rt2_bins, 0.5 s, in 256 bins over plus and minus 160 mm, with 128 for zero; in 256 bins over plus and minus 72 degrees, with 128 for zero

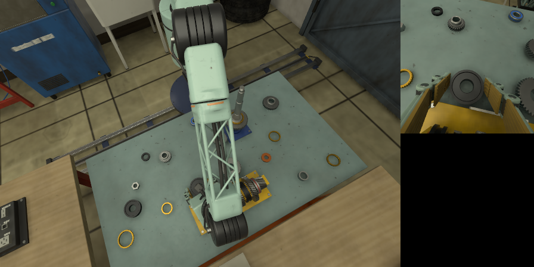R 833 -364 772, -53 -5 -85, -8 100 0, 85. Camera 1006 -376 1618, -42 14 -90, 45 89 -7

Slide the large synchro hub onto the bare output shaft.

0 126 128 136 128 128 128 154
